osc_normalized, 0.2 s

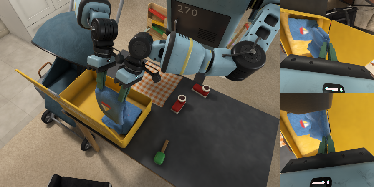R 582 -190 265, 47 10 -88, 88 2 47, 5. L 588 -86 266, 46 -11 -88, 88 -5 47, 7. Base. Camera 859 151 806, -49 -29 -82, -51 86 0

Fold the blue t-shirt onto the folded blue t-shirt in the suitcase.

[0.087, 0.003, -0.060, 0.001, -0.021, 0.000, 1.00, 0.087, 0.002, -0.058, 0.000, -0.012, 0.000, 0.87, 0.000, 0.000, 0.000]
